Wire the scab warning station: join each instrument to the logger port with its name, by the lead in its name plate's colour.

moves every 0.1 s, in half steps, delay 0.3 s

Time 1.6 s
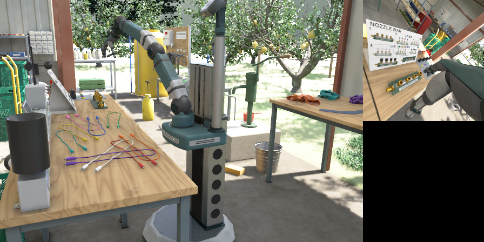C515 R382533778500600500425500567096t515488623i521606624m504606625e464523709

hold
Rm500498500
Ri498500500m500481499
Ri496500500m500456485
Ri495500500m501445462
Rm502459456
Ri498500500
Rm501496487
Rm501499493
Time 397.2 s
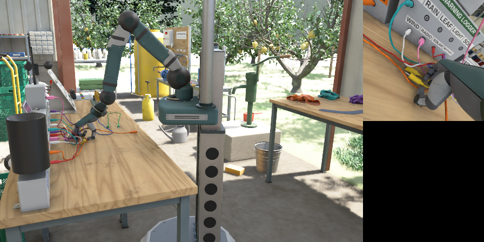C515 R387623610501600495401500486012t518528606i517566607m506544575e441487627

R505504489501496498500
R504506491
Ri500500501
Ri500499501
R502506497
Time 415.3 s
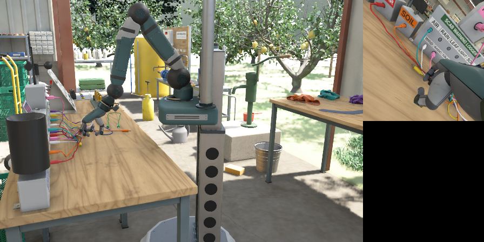C515 R399615602500600500405500468011t517528607i517565608m506544574e453479623

R505514470500492500500
R507520459500490500500
R508522458500490500500
R508522458500488500500
R504522457500488500500
R494518458500492500500
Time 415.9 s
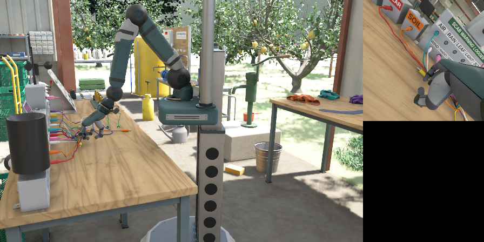C515 R400617596500600500407500463011t517528607i517565608m506544574e451481621

R483516463500494500500
R470510469
R463506476
R458502484499502502500
R458502494499504502500
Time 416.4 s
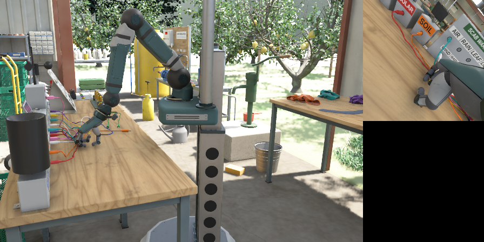C515 R399622586500600500410500456011t517528607i517565608m506544574e447485614

R468500513500506500500i500501500
R480500527500508500500
R487500535500508500500
R490502534500508500500
R491502528500508500500
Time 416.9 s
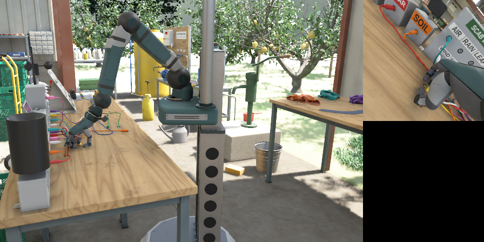C515 R389623585500600500409500458011t517528607i518565608m506544574e444488613

R493500522500506500500
R495500518500504500500
R496502514
R497502508500502500500i499500499
hold
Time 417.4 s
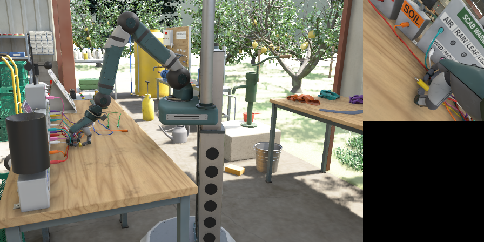C515 R387623591500600500407500464012t517528607i518566608m506544574e443488617

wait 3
Rt500502499i500499500
R499502502t500504499i500497500m500500498
Rt500505500i500496501m500500501
Ri500496501m500500501
Ri500496501
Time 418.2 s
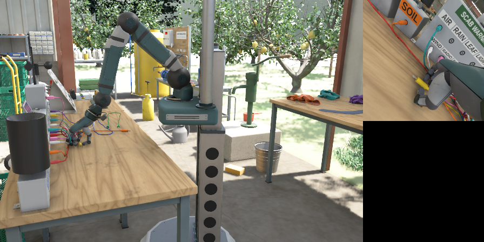C515 R387623593500600500407500465010t517529606i518565607m506544574e442488617

Rt500502500i500495500
Rt500502500i500495500
Rt500499500i500499500
Rt501502499i501497499m500500499
Rt501505497i501495497m500500497
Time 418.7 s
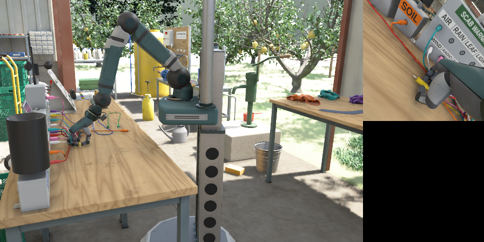C515 R387623593500600500406500465003t517534607i518559608m506543574e442489617

hold
R502502501498502499500t500505498m500500497
R506500502492512497500i501495498m500500497
R509500504484522495500m500500497
R513498506480530494500m500500497
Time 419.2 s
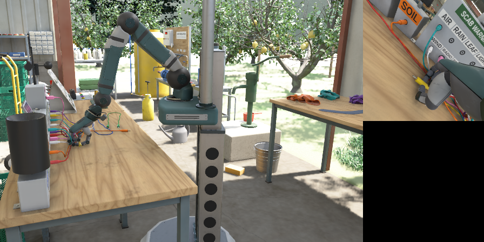C515 R387623593500600500406500465001t518534606i519557607m506543572e442489617

R515498507477532495500
R516500505476532496500t501505497m500500497
R516502505475530498500
R516502505475530498500m500500497
R517500506474530500500
